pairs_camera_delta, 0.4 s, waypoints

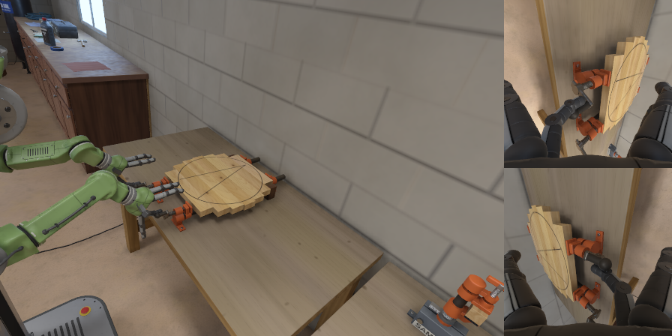R -318 154 998, 45 42 79, -63 78 -6, 126, tips 18 -98 131, 18 104 128, -18 12 148, -18 -103 128. L -470 43 1145, 45 42 79, 63 -77 5, 126, tips 19 98 131, 18 -107 125, -18 -11 148, -18 102 130. Base. Camera 807, 13 -85 -52

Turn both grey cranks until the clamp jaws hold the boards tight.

R: position x=+19 y=+56 z=+1 rotation rx=-0.1 ry=+0.1 rz=+0.0 thumb thumb_x=+0 thumb_y=+0 thumb_z=+1 index index_x=+0 index_y=-1 index_z=+0 middle middle_x=+0 middle_y=-2 middle_z=-1 ring ring_x=+0 ring_y=+0 ring_z=+0 | L: position x=+20 y=+54 z=-1 rotation rx=-0.2 ry=+0.0 rz=+0.0 thumb thumb_x=+0 thumb_y=+1 thumb_z=+0 index index_x=+0 index_y=+0 index_z=+0 middle middle_x=+0 middle_y=+2 middle_z=-1 ring ring_x=+0 ring_y=+1 ring_z=-1 | base forward=+0 left=+0 turn_left=+0.0
